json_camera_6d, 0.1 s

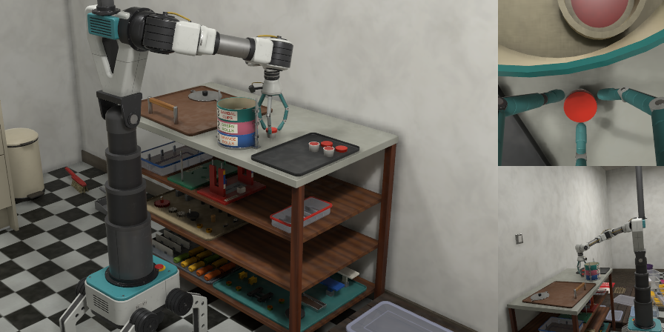R 87 -147 2821, 0 92 39, 19 -38 90, 51, tips 0 -32 199, 28 16 200, -28 16 200. Base. Camera 995, 0 -92 -39
{"arm": {"position": [0.087, -0.147, 2.821], "rotation": [-0.982, -0.072, 0.174, 0.188, -0.382, 0.905], "gripper": 0.051, "thumb": [0.000, -0.032, 0.199], "index": [0.028, 0.016, 0.200], "middle": [-0.028, 0.016, 0.200]}, "base": [0.000, 0.000, 0.000]}

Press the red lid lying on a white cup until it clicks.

{"arm": {"position": [0.087, -0.156, 2.818], "rotation": [-0.982, -0.070, 0.175, 0.188, -0.381, 0.905], "gripper": 0.051, "thumb": [0.000, -0.031, 0.199], "index": [0.027, 0.015, 0.200], "middle": [-0.026, 0.015, 0.200]}, "base": [0.000, 0.000, 0.000]}
